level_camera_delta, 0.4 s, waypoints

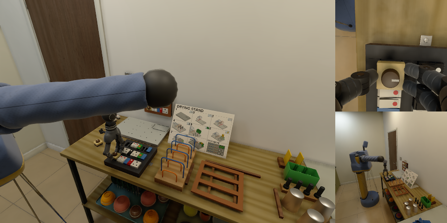R -303 669 746, 0 100 -2, 39 2 92, 39, tips 0 -32 176, 15 29 178, -15 30 178. Base. Camera 738, 1 45 89, 100 -2 0

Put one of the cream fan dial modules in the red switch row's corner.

R499518500500500500485t500520494i500482495m500485496 B500500500
